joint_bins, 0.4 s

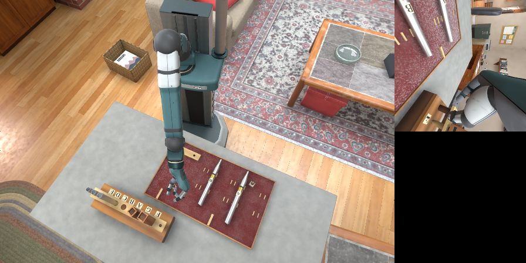R joints -14 37 106 -17 -66, 701 132 159, 63 -41 -66, 49 87 -7, 12, tips 15 27 125, 15 66 125, 6 44 74. Torso joints 700. Base. Camera 861 331 1154, -42 -15 -89, -24 97 -5

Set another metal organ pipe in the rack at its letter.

102 154 129 97 112 34 128 128 128 128 128 128 128 128 128 128 128 128 128
